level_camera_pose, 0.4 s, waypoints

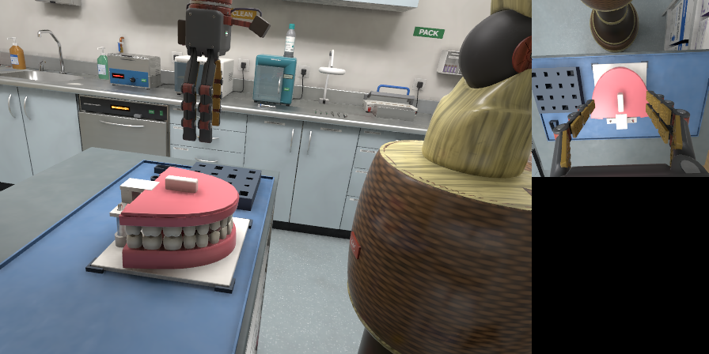R -88 149 573, 0 100 0, -10 0 -99, 100. Base. Camera 404, 4 38 92, 100 -10 0
R478537393500600500490500401100 B500500500

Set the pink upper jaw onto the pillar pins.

done
